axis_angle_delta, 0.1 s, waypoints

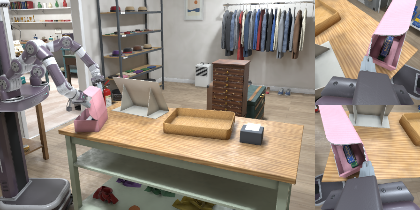R 526 -163 976, 35 67 -66, 93 -31 18, 2. L 521 180 975, 37 -65 -66, -93 -33 -19, 2. Base. Camera 1098 -1895 1514, -8 95 -30, 100 7 -2

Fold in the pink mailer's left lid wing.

right position: -0.8 0.8 -0.3; rotation: 0.19 0.04 -0.98 18.0; gripper: 0.0
left position: -0.8 -1.0 -0.3; rotation: -0.20 -0.02 0.98 17.2; gripper: 0.0
base: 0.0 0.0 0.0
